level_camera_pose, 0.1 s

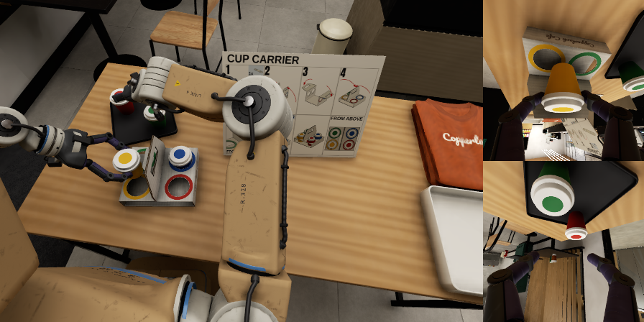R -286 523 526, -49 61 63, -79 0 -62, 78, tips 0 -47 146, 0 47 147. L -271 551 305, 60 78 17, -26 -1 97, 55, tips 0 35 146, 0 -36 147. Base. Camera 678, 3 87 49, 100 -3 0
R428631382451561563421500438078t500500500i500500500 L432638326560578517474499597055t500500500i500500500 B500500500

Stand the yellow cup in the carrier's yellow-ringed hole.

R419640381456559568416500446079t500499500 L433639319561579511482500598040t500493499i500511499
